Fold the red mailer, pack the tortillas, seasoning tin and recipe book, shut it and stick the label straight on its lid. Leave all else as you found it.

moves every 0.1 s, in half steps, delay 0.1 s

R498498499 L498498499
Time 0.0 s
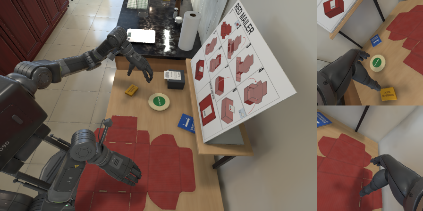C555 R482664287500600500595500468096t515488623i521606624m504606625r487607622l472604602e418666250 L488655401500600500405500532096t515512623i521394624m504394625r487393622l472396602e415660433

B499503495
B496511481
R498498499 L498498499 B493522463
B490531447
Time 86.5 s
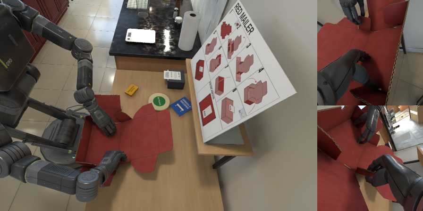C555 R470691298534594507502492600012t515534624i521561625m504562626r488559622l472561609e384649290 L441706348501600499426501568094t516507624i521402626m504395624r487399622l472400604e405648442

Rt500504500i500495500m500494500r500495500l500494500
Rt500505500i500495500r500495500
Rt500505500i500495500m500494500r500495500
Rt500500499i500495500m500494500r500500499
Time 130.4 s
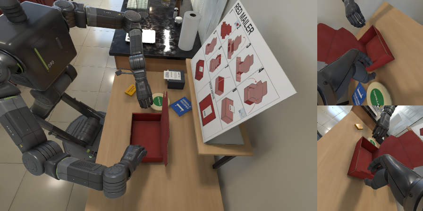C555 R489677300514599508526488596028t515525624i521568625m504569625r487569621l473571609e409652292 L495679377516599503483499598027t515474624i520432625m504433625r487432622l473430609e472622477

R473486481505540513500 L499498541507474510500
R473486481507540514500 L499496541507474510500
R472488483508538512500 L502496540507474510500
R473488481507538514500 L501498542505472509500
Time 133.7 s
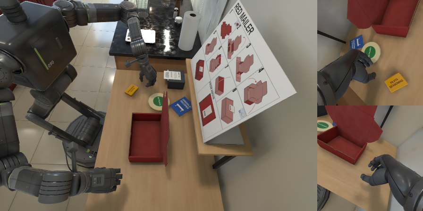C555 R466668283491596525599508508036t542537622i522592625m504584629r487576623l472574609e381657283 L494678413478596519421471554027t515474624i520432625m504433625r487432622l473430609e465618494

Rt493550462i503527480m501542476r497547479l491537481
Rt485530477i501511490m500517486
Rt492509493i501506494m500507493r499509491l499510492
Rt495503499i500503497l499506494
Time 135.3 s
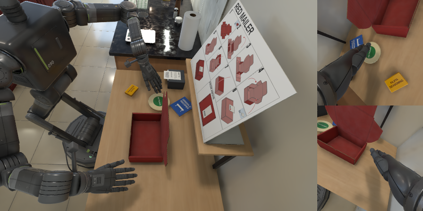C555 R466668283491596525599508507030t555604574i527644597m504653602r482645598l461620588e381657283 L495679413478596518421471554031t556397575i527356597m504347602r482356598l460378586e465618494

R492496514511520509500 L502598505i500500499e492540499
R491496516514526513500 L500584504i499500500
R492496518515526511500 L499570502498502499500i500500501
R491496516515526511500 L487550499
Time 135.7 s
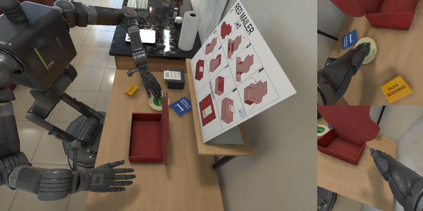C555 R464667285489594533599513496030t555604574i527644597m504653602r482645598l461620588e380658284 L495697414477596516421472555030t556396574i527356596m504347602r482356598l460378585e464626493

R490496517515526511500 L470526493
R490496517515526511500 L444512488m501502502
R492496518515526511500e503512512 L420506479501500503500i500499499
R493496516515526511500e499508506 L406504475m504504506
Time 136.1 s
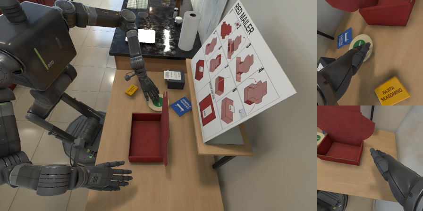C555 R463667289489589545595522480030t555604574i527644597m504653602r482645598l461620588e380659285 L491703412479597515421474555032t556396574i527356597m501342595r482356598l460378585e463630493

R491496516514526513500e489496495 L400502473m504507509
R489496515514524513500e483492488 L400502473i500499499m504506507
R490496517515526511500e483492490 L400502474m505510511
R490498517515526511500e481492489 L400504474m504509510
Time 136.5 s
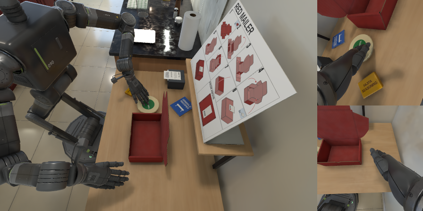C555 R461666292490584554589531468030t555604574i527644597m504653602r482645598l461620588e378659285 L476703407479597514421475555033t556396574i527355596m503342596r482355597l460378585e462634491

R490496517515526511500e482490492 L401502475m504510511
R491496516515524511500e488498497 L400504474m503509511
R492498518515526511500e489500500 L402504473m503507509
R490498517515526511500e484494493 L406504464m503508509
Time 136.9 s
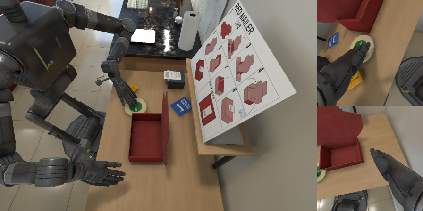C555 R459666296495576564578543455030t555604574i527644597m504653602r482645598l461620588e375658283 L455703401480597514420476555032t556396574i527355595m504345599r482355598l460378585e463640485

R490496517515526511500e483490490 L415504451m503510511
R490496517517526512500e486496496 L428504435e506536400
R492496518517526512500e489498500 L445506423m504510511e503530392
R491496516514526513500e484490493 L460506414m505511511e498524392
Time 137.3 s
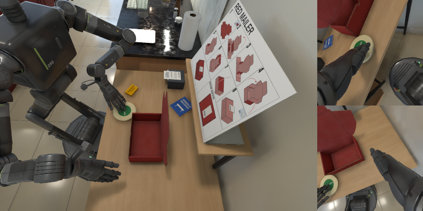C555 R457665299502569572566554447030t555604574i527644597m504653602r482645598l461620588e372658282 L440703391480597514420476555032t556396574i527355595m503345600r482355598l460378585e463648470

R490498517514524513500e482490492 L470506410e492520396
R491498520515524511500e486498498 L478506409e489514398
R491498520515526511500 L484506405e486508404
R492498518515526511500e488504501 L488508405m506509509e483504407
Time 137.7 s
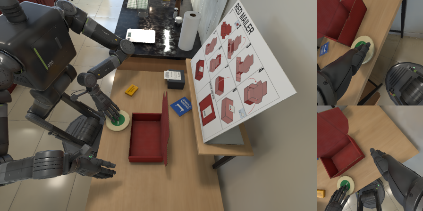C555 R456664303509562578551564443030t555604574i527644597m504653602r482645598l461620588e369656281 L434703373481597514420477555030t556396574i527355595m503347602r482355598l460378585e463652450

R492498518515526511500e484492493 L493508405e480500412
R493496516513522510500e483486490 L495508414e475506425
R493498515511518509500e487492494 L496506430m507508509e472510441
R498498510508512506500 L496490456m507508508
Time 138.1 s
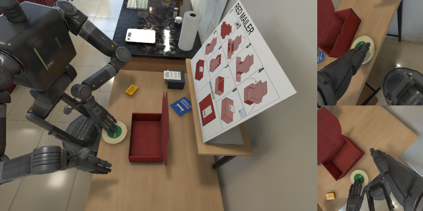C555 R454664306519555581536573442030t555604574i527644597m504653602r482645598l461620588e366656281 L433703355481597514420477555030t556396574i527355595m503348603r482355598l460378585e459652433

L497462481
R501498503 L504438520505512509500
L514428561502524505500m499499499
L524436583498522504500m495493493
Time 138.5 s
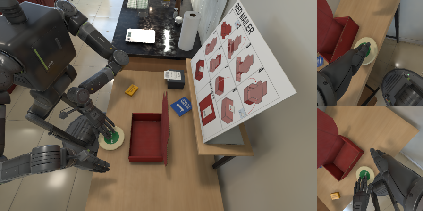C555 R454664307522553582531576443030t555604574i527644597m504653602r482645598l461620588e365656281 L432697350479596516422473557026t556396574i527355595m510355611r482355598l460378585e458651428

L526448573492504507500m495492492e533480578
L524464544488482512500
L520476518485468513500
L515488500485464513500m499499499
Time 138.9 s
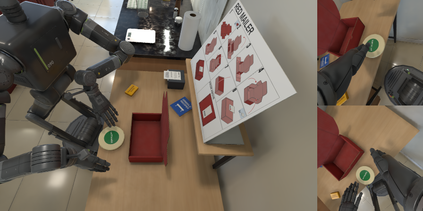C555 R454664307522553582531576443030t555604574i527644597m504653602r482645598l461620588e365656281 L437686363475596512425473561030t556396574i527355595m505348603r482355598l460378585e465648443

L516492494486462511500
L514494493488460512500
L514494493488460512500
L514494493486460511500
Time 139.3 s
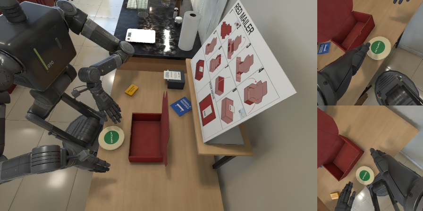C555 R454664307522553582531576443030t555604574i527644597m504653602r482645598l461620588e365656281 L440685361466594495414472543031t556396574i527355595m504347602r482355598l460378585e462652447

L513494491486462511500
L511496490486462511500e487518501
L511496490486462511500
L511496490486460511500
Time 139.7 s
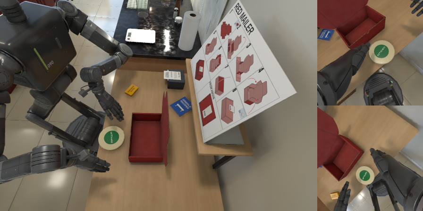C555 R454664307522553582531576443030t555604574i527644597m504653602r482645598l461620588e365656281 L442684359463590477408467522031t556396574i527355595m504347602r482355598l460378585e459656448

L510496492486460511500
L510496492488460512500
L510496492486460511500
L509496489486462511500
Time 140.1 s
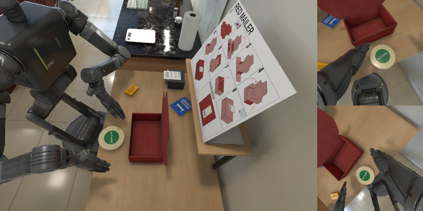C555 R454664307522553582531576443030t555604574i527644597m504653602r482645598l461620588e365656281 L444683356464584459408461500031t556396574i527355595m504347602r482355598l460378585e456661447

L509496489486462511500e480520491
L509496489488462512500e489510491
L511496490487460509500e490508489
L509496491486460511500e483514488
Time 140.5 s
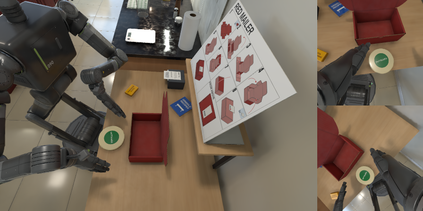C555 R454664307522553582531576443030t555604574i527644597m504653602r482645598l461620588e365656281 L447682353471577443414453480031t556396574i527355595m504347602r482355598l460378585e452665446

L507496490486460511500e476520485
L508496488486462511500
L509496489486462511500
R501506513 L509498489486460511500
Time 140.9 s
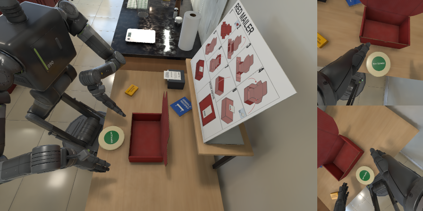C555 R454664307522553582531576443030t555604574i527644597m504653602r482645598l461620588e365656281 L449681350483570430425445463031t556396574i527355595m504347602r482355598l460378585e448668444

R501522536 L508498488488460512500
R502542564 L508496488486460511500
R503558587 L508496488486462511500e476512476
R501560590 L508496488486462511500e476510476
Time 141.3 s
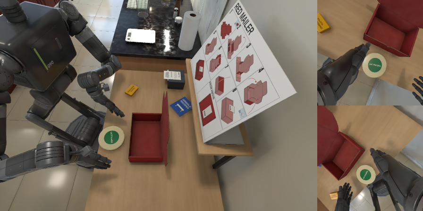C555 R454668313522553582531576443030t555604574i527644597m504653602r482645598l461620588e365658283 L451681347498562422442435450031t556396574i527355595m504347602r482355598l460378585e442672439

R501554580 L508494486486460511500e489500475
R501536555 L506496487489462510500e501494478
R501518527 L505496489490468508500e494498480
L505496494493478506500e480508482
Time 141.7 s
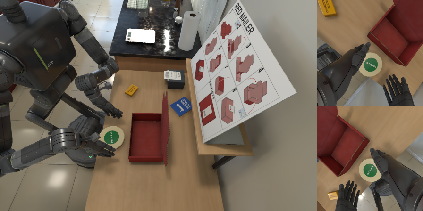C555 R454678327522553582531576443030t555604574i527644597m504653602r482645598l461620588e364665290 L453680344513556418459428444031t556396574i527355595m504347602r482355598l460378585e439672435

L503498497
hold
hold
hold
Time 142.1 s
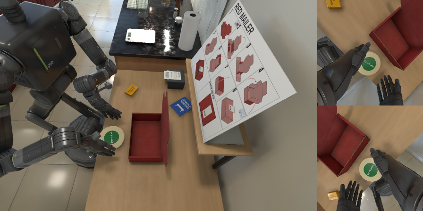C555 R454679329522553582531576443030t555604574i527644597m504653602r482645598l461620588e364666290 L454679343521553418469424442031t556396574i527355595m504347602r482355598l460378585e437673433

hold
hold
R502498501
hold
hold
L501500503499500502500
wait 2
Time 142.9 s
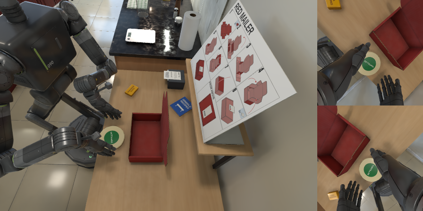C555 R454679329522553582531576443030t555604574i527644597m504653602r482645598l461620588e364666290 L454680343521553418469424443031t556396574i527355595m504347602r482355598l460378585e437673433

R495528515499498502500 L493528492500496500500
R490554531499496502500 L487554481500494500500e459522494
R490556542 L488556473e456520487
R495536540 L494534469
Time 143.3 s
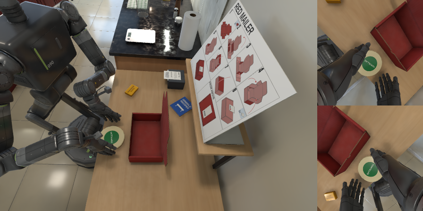C555 R453686332520553582531576443030t555604574i527644597m504653602r482645598l461620588e363667292 L453686340523553419471424442031t556396574i527355595m504347602r482355598l460378585e433675433

R499516537 L501514470
R501506531 L502506472
R503502523 L502502481
R502500514m499498503
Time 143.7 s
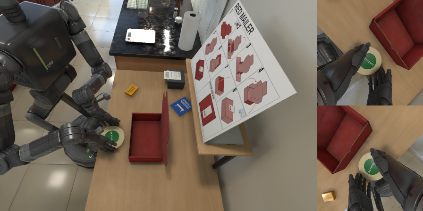C555 R452689337520554581532575442031t555604574i527644597m505655599r482647595l461620588e362670295 L452689335523554419471425441032t556396574i527355595m505345600r482353595l460378585e430676429

L501500494496500500500m499504505r500503503
Rm499496505r500496505 Lr500503504
Rr500495506 Lm498505506r500505506
R500492509r500494507 L502490496m498506507r500506508
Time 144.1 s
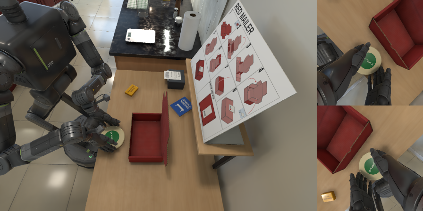C555 R452689338520555581532575441031t555604574i527644597m505657598r482649593l461620588e363670296 L452690334524555420471426440032t556396574i527355595m505343598r482351592l460378585e429675427

R502474510m499495506 L503472499
R508446512m499494507r500493508 L508444501m498507508r500505507e524484491
R516414518m499493508 L515412505m499507508r501506508e541470483
R525396522r501492509 L527394508m499508509r502506507e552460477
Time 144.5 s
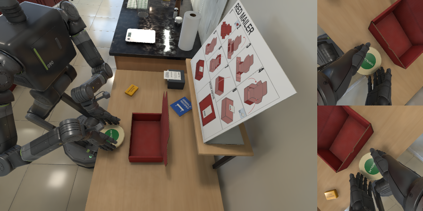C555 R453683339521555581531575441031t555604574i527644597m504656599r481648594l461621588e365670295 L453683335524555420471426440032t556396574i527355595m504344599r481352594l460378585e431674426

R533392524m500492508e589462468 L533388509e553454476
R552410521m500492509r502492509e592442456 L551406503m500508509r502507508e561448486
R578444511m500491509r502491510e590450475 L575438494r502506507e569444503
R600474506m499492509 L600472488r503507508e576442521
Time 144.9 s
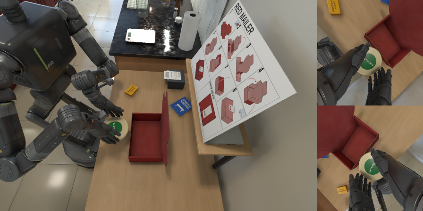C555 R459666340521556580531574440031t555604574i527644597m504655599r482648594l460621588e381663289 L459667338524556420471426440031t556396574i527355595m504346601r481354596l460378585e442665422

R610494504m499491510r502490511 L610490486r502505506e575440529
R612500505 L612498485r503507506e569436531
R612502505m499490510r502489512 L611500482r502505505e566430530
R603502505m499490510 L604498483r502507506e552436521
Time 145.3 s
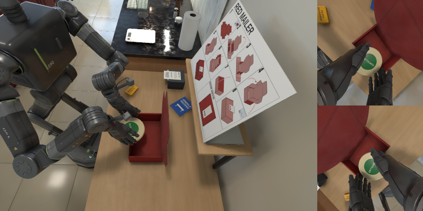C555 R482664339520556581531574441030t555604574i527644597m505655600r482647595l460621588e399658291 L482665336524556421472426439031t556396574i527355595m505347602r482355597l460378585e456654427

R587502506r501489512 L588496485m499506506r502505504e536448512
R561500510m498491510r501489511 L560494488r502505504e520468505
R529498513m498491510 L527492488r502503502
Lr502504503
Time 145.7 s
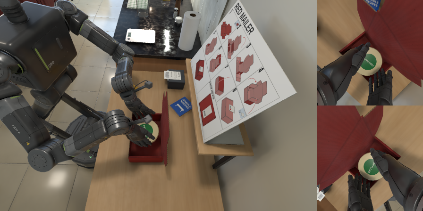C555 R497665337520556580531574441030t555604574i527644597m505653602r482645597l460621588e411655296 L498665335524556421472426439030t556396574i527355595m505347603r482355597l460378585e464643430

R497496516r502490510l500499501 Lm498506505r502502500
Rm498492508l500502497
Lr501501499
Rm499493507 L497494492m498507508r501504503
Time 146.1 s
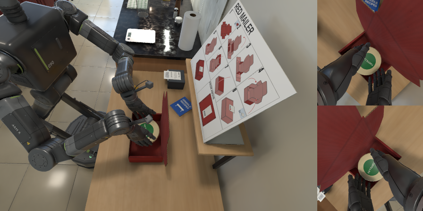C555 R498665337521556580531574441029t555604574i527644597m504652604r482643599l461620589e411655297 L499665335524556421471426439032t556396574i527355595m505345599r483352592l460378585e464642430

R502500514r502492508 L499500493m498508508
R509510513r503493507 L505510494m498508509r501505506
R513526515m499494506 L510526493r501506507
R511546514m500494505r503493506 L508544493m498508510r501506508
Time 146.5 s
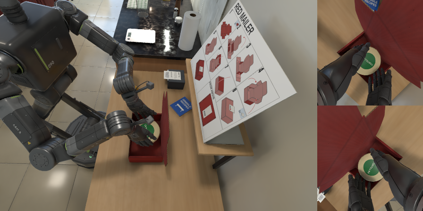C555 R500667337520556581531575441029t555604574i527644597m504652604r482643599l461621588e412655297 L500667335524556420471426439032t556396574i527355595m504344598r482352591l460378585e464643430

R502560514 L499556493m498509510
R499566513m499495504r502494506 L494562493m499510511r502507509
R498564514m499495505r502493507 L494560493m499511512r502507509e486526507
R498562514m499495505 L494560493r502507509e487522505
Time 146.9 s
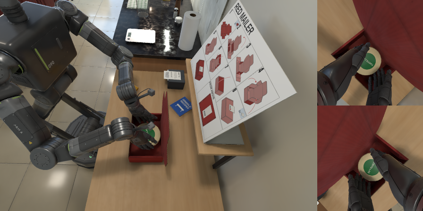C555 R501677337520556581531575441029t555604574i527644597m505652603r483644598l461621588e409658299 L501677335524556420471426439032t556396574i527355595m504345599r482352593l460378585e462647431

R498552514r502493507 L496548494m499511512
R498536514m499494507 L495534491m499511512r502508509
R500522511m499493507 L495518496r502506507
R498508499m499494507r502493508 L493504506r502506507
